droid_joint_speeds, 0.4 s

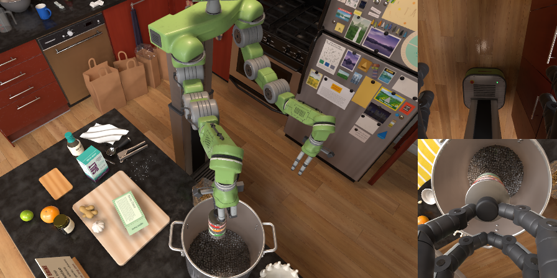R joints 35 79 34 10 68 -156 -112, 589 -549 468, 10 -6 -99, -81 58 -12, 19, tips 19 -17 146, 18 18 146, -18 5 143, -18 -5 143. L joints -21 47 28 37 122 146 -127, 637 -17 220, 0 0 -100, 0 -100 0, 126, tips 18 74 147, 18 -74 147, -18 -74 147, -18 74 147. Torso joints 846. Base. Camera 796 -865 1324, -40 45 -79, 73 68 2

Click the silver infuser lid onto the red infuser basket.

[-0.04, -0.12, 0.02, 0.10, -0.05, 0.05, -0.02, 0.97, 0.000, 0.000, 0.000, 0.000, 0.000, 0.000, 0.000, 0.000, 0.000, 0.000, 0.000, 0.000, 0.00, 0.02, -0.02, 0.00, 0.01, -0.01, 0.01, 0.00, 0.000, 0.000, 0.000, 0.000, 0.000, 0.000, 0.000, 0.000, 0.000, 0.000, 0.000, 0.000, 0.000, 0.000, 0.000, 0.000]
